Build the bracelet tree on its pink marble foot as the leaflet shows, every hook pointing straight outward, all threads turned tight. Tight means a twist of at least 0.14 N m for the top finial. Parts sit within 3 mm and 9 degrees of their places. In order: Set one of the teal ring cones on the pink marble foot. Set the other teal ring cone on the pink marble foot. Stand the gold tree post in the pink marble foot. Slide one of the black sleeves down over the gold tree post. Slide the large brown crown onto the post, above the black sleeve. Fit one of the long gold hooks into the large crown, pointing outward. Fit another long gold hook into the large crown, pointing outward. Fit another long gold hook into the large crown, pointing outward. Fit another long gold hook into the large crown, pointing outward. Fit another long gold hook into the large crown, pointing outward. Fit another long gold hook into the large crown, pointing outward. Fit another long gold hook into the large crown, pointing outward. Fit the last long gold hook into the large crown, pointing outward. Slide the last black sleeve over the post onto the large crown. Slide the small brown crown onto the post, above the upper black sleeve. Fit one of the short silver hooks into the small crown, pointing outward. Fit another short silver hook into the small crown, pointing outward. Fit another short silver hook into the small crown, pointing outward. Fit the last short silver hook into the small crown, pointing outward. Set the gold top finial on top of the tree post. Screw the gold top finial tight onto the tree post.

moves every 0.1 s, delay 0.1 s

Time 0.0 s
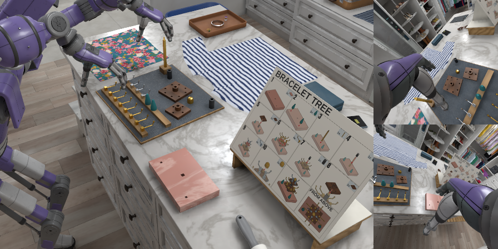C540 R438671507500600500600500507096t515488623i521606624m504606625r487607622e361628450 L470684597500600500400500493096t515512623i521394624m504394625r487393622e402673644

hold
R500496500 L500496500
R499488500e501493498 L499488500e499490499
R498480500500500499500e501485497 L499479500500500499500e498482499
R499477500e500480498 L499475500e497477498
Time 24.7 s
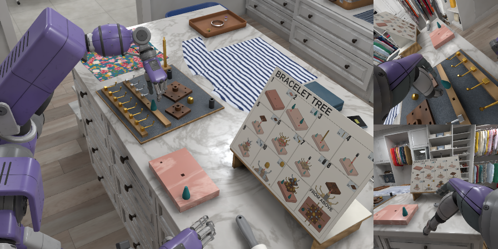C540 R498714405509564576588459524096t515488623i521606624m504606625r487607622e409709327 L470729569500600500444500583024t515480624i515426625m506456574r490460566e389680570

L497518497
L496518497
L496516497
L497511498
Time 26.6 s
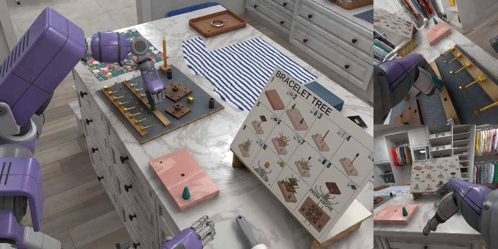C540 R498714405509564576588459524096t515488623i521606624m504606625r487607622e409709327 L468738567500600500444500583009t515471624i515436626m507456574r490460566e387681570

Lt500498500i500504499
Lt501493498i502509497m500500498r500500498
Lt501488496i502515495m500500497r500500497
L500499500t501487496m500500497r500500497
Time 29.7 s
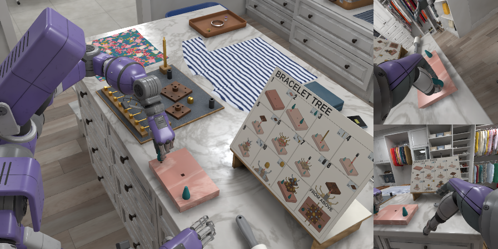C540 R498714405509564576588459524096t515488623i521606624m504606625r487607622e409709327 L478733493500600501452499588007t515469624i515438625m507456563r490458556e413687564

L500503500
L499503500
L500504500
L500505500
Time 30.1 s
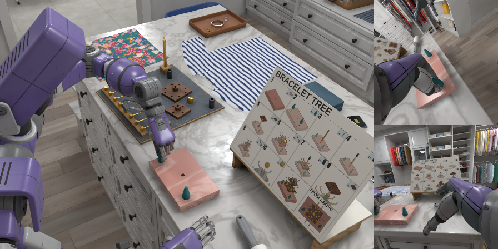C540 R498714405509564576588459524096t515488623i521606624m504606625r487607622e409709327 L478734493500600501452499588007t515469624i515438625m507456563r490458556e413687563

L500505500
L500504500
L500503501
L500502500
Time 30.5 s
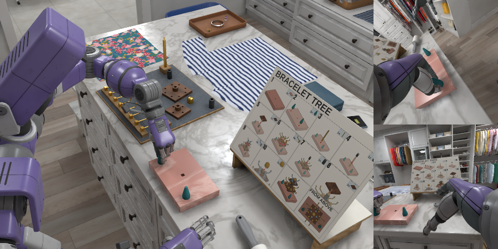C540 R498714405509564576588459524096t515488623i521606624m504606625r487607622e409709327 L478736493500600501452499588007t515469624i515438625m507456563r490458556e413688563

hold
L500501500
hold
Lt500493498i501507498
Lt500501500i500501500
Li500499500
Lt500501500i500498500
Lt500502500i500498500
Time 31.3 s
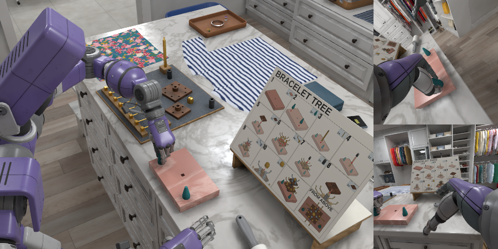C540 R498714405509564577588459524096t515488623i521606624m504606625r487607622e409709327 L478736493500600501452499588010t515471624i515437626m507456563r490458556e413688563

Lt500503500i500498500
Lt500508500i500492500m500500503r500501504
Li500491500m500501504r500502506
Lm500500506r500502506
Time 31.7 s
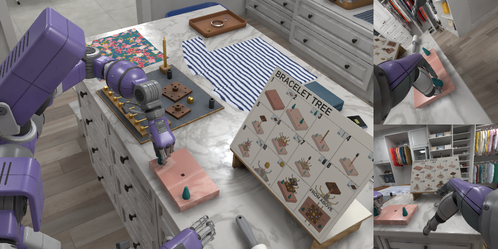C540 R498714405509564577588459524096t515488623i521606624m504606625r487607622e409709327 L478737493500600501452499588020t515478624i515429626m507456566r490459560e413688563

Lm499500506r500501505
Lm499500506r500500504
hold
L500499500m500500502
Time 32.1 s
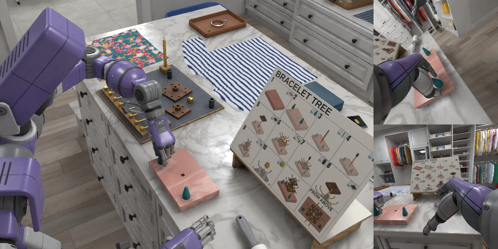C540 R498714405509564576588459524096t515488623i521606624m504606625r487607622e409709327 L478737493500600501452499588023t515480624i515426626m506457573r490460565e413688563

L500498500r500500501
L500493500
L500487500
L500475504499496501500e497487503
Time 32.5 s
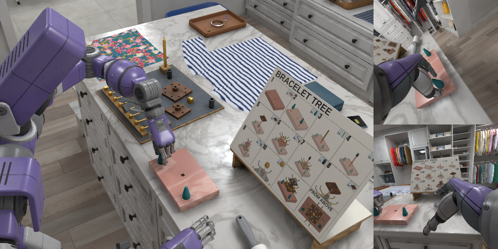C540 R498714405509564576588459524096t515488623i521606624m504606625r487607622e409709327 L478733493500600501452500588023t515480624i515426626m506457574r490460566e413687564

L499461511499488502500
L497456523498480502500
L495459538497473503500
L493469549496470504500
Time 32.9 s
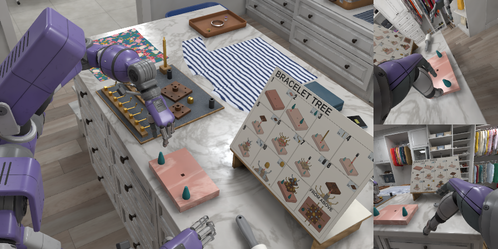C540 R498714405509564577588459524096t515488623i521606624m504606625r487607622e409709327 L477716503497600497429500571023t515480624i515426626m506457574r490460566e405680567

L493476555496467504500
L493482557495466503500
L493488555495466502500
L493492553495466502500
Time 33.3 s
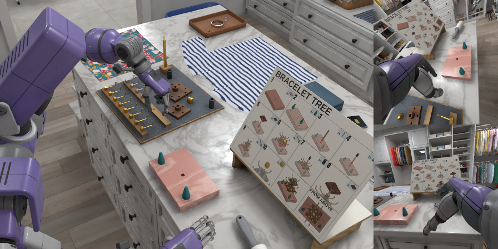C540 R498714405509564577588459524096t515488623i521606624m504606625r487607622e409709327 L474708526497599487404500528023t515480624i515426626m506457574r490460566e387676571

L493494553494464501500
L493495551494465500500
L493496549495466499500
L493498549495466498500
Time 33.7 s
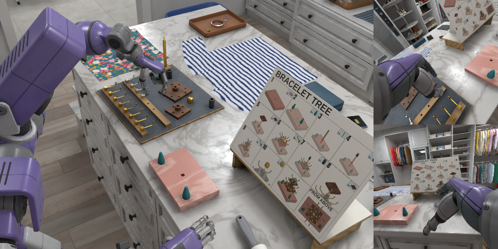C540 R498714405509564577588459524096t515488623i521606624m504606625r487607622e409709327 L472705549505597478403500475023t515480624i515426626m506457574r490460566e374674570

L493499549495465498500e483499498
L493500549496465497500e487503499
L494501549496465496500e491501498
L494502548496465496500
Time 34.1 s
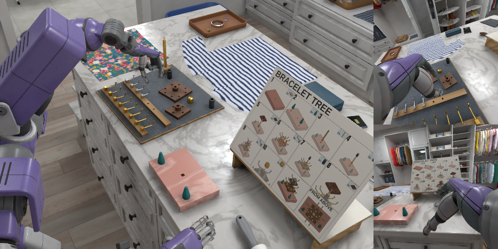C540 R498714405509564577588459524096t515488623i521606624m504606625r487607622e409709327 L470705570522595478429500430023t515480624i515426626m506457574r490460566e367674569

L494503548497465496500
L494503548498465495500
L495505549499465494500
L496506551500465494500
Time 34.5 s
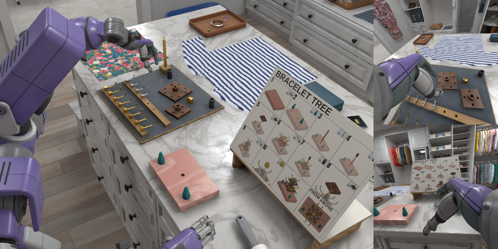C540 R498714405509564576588459524096t515488623i521606624m504606625r487607622e409709327 L468706592538592490474500403023t515480624i515426626m506457574r490460566e368674569

L496508553500465495500
L498510555500465495500
L500512556501466495500
L502514553502470495500
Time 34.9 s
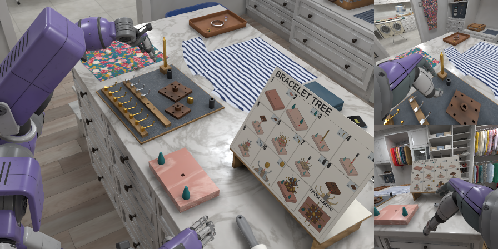C540 R498714405509564576588459524096t515488623i521606624m504606625r487607622e409709327 L467710617545589511526499403023t515480624i515426626m506457574r490460566e378676571

L505517549503474496500
L507516538503480498500
L508514522502488499500
L506509510501494499500
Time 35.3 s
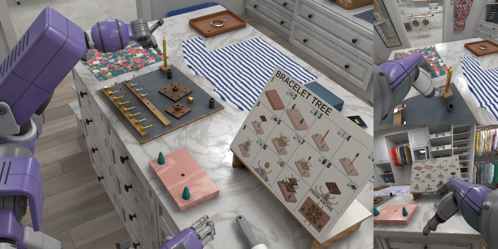C540 R498714405509564576588459524096t515488623i521606624m504606625r487607622e409709327 L469716635543586527554500416023t515480624i515426626m506457574r490460566e392680570

L503505503
L501501500500499500500
hold
hold
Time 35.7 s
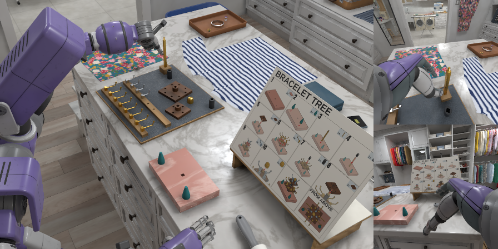C540 R498714405509564576588459524096t515488623i521606624m504606625r487607622e409709327 L470717636543586528556500417023t515480624i515426626m506457574r490460566e394680570

hold
L505505502500501500500t500495500i499506500
L509510504500502500500
L512513505t500495500i500505500
L512513506501501500500i501505499e514502497
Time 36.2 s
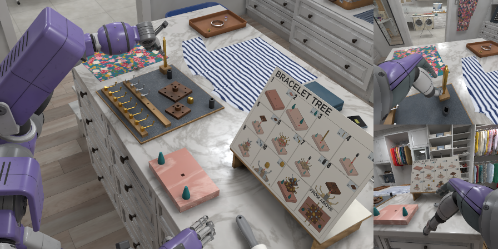C540 R498714405509564576588459524096t515488623i521606624m504606625r487607622e409709327 L472720637543586528554500416017t515476624i515431626m506457574r490460566e398681569

L510512506t500493499i501509498m500500498r500500498
L506508504t500499500i500501500m500500501r500499500
L503504502t500501500r500500501
Li499496501r500500501
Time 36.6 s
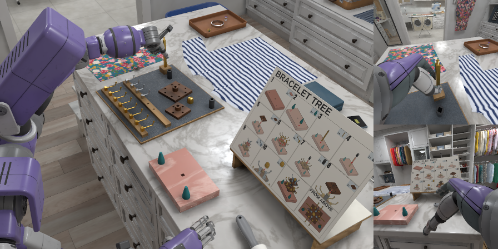C540 R498714405509564576588459524096t515488623i521606624m504606625r487607622e409709327 L476725639543586528554500416010t515472624i516435625m506457573r490459565e402682568

L500500500
hold
Lt500497500i500504500
Lt500495500i500506500
Li500506500
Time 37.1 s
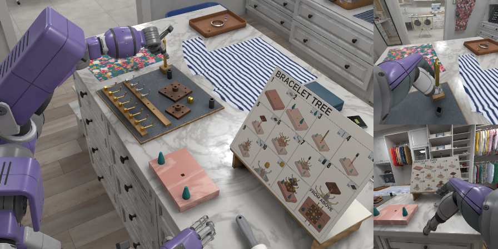C540 R498714405509564576588459524096t515488623i521606624m504606625r487607622e409709327 L476725639544586528554500416011t515472624i515435626m506457574r490460566e402682568

Lt500496500i501507500
Lt500497500i501506500
Lt500497500i501507499
Lt500496500i501507499
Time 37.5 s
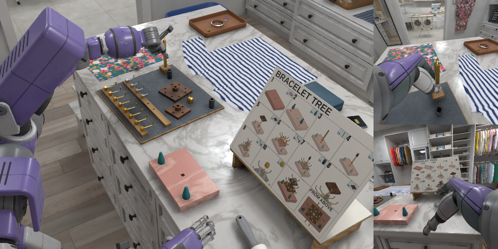C540 R498714405509564576588459524096t515488623i521606624m504606625r487607622e409709327 L476725639544586528554500416002t515467624i516443626m506457575r490460566e402682568

Lt500500499i500502500
Lt501495498i501505498m500500499r500500499
Lt501491497i502509496m500500497r500500497
L500499500t501488497i502511496
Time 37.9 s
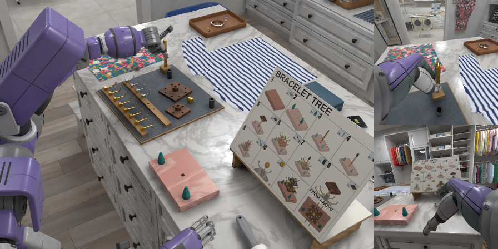C540 R498714405509564576588459524096t515488623i521606624m504606625r487607622e409709327 L476725639543586528554500416001t515467624i516445626m506457574r490460566e402682568

L500491500t501489497m500500497r500500497
L500481499m500500497r500500497
L501475496500502500500m500500497r500500497
L501473490500505500500m500500497r500500497
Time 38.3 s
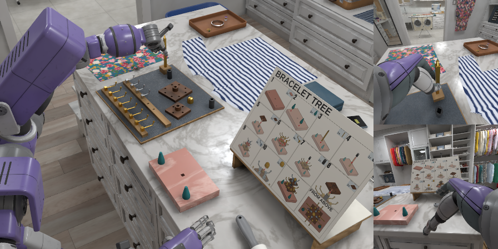C540 R498714405509564576588459524096t515488623i521606624m504606625r487607622e409709327 L476719639544586528553500415000t515465624i517445626m506457570r490460561e401681568

L503474474500510500500
L505476458500515500500m500500497r500499497
L506481446500520500500
L507486441500524500500m500500497r500499498
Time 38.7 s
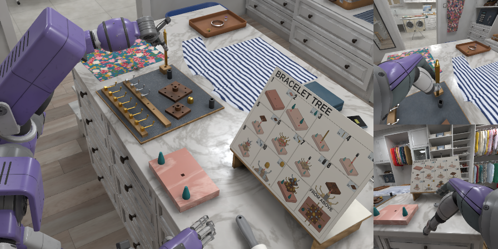C540 R498714405509564577588459524096t515488623i521606624m504606625r487607622e409709327 L478709625548585520538501407000t515465624i517445626m506456566r490459558e390678570

L508490439500526500500
L509492439499528500500t502491497m500499498r500499499
L509494438499529500500
L508496439499529500500
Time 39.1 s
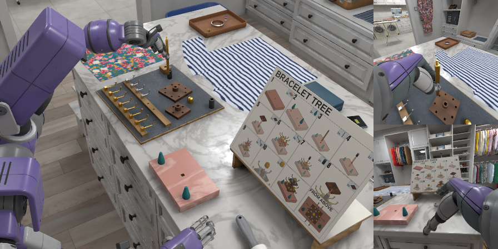C540 R498714405509564577588459524096t515488623i521606624m504606625r487607622e409709327 L481704598552585501499501400000t515465624i517445626m506456564r490458556e380676571

L509497439499530500500
L509498438499530500500
L510498437500530500500
L510499437500529500500
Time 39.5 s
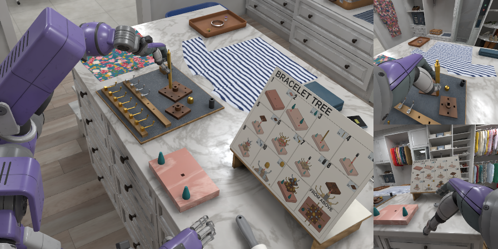C540 R498714405509564577588459524096t515488623i521606624m504606625r487607622e409709327 L484703570547586479457502410000t515466624i517445626m506455563r490457556e377675570

L510500437499527500500
L510501437499526500500
L510503438499523500500t503490497r500499500e521503501
L510503437499519500500e527501501
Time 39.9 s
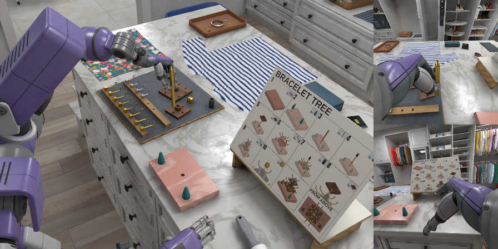C540 R498714405509564576588459524096t515488623i521606624m504606625r487607622e409709327 L488703542535586463425502434000t515466624i517445626m506455563r490457556e384677571

L510504436499513500500
L509505436499507500500
L508507437
L508508438
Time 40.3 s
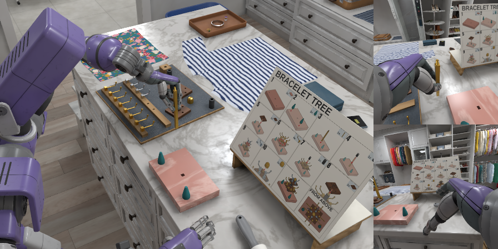C540 R498714405509564576588459524096t515488623i521606624m504606625r487607622e409709327 L491706514528585457415501447000t515466624i517445626m506455563r490457556e401678568

L509510438e555506481
L508513441e554506476
L506517449e546509476
L504520462e534512478
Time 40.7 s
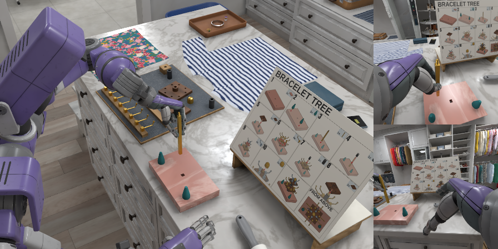C540 R498714405509564576588459524096t515488623i521606624m504606625r487607622e409709327 L495711487528585456415501447000t515466624i517445626m506455563r490457556e424682559

L503518478e519510486
L501514491
L500508499
hold
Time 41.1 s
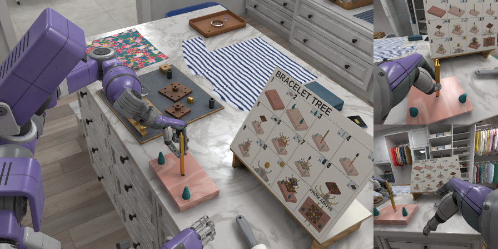C540 R498714405509564576588459524096t515488623i521606624m504606625r487607622e409709327 L496718479529585456415501447000t515466624i517445626m506455563r490457556e428685555

hold
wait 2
L500500500
L501501501501501500500
L502501501
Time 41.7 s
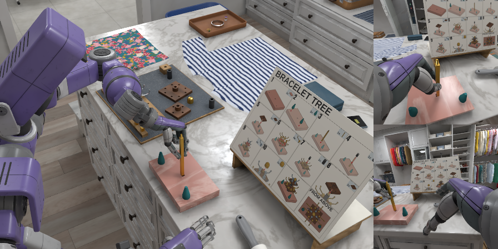C540 R498714405509564576588459524096t515488623i521606624m504606625r487607622e409709327 L496718479529585456415501447000t515466624i517445626m506455563r490457556e428685555

L502501502501501500500
L501502501
L500503500
L500503500
